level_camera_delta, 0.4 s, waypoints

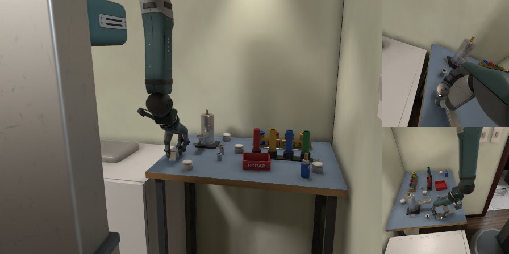R -69 360 1102, -18 97 19, 68 -2 73, 30, tips 16 23 124, 21 69 125, 4 68 125. Base. Camera 1231, -1 24 97, 100 3 0

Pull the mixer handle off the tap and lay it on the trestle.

R500500500500500500510t500494500i500506500m500505500 B500500500
